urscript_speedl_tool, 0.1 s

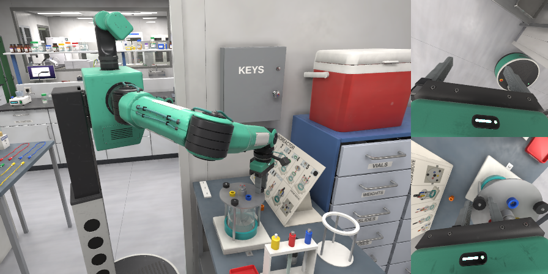R 203 527 854, 0 100 0, -62 0 -78, 35. L -284 605 1827, 0 100 0, 44 0 -90, 110. Base. Camera 736, -1 35 94, 100 2 0

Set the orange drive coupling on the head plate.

speedl(in_tool([-0.010, -0.008, -0.092, 0.00, -0.01, 0.11]), a=5) # right
rq_move(173) # right
speedl(in_tool([0.000, 0.000, 0.000, 0.00, 0.00, 0.00]), a=5) # left
rq_move(0) # left
set_base([0.000, 0.000, 0.00])
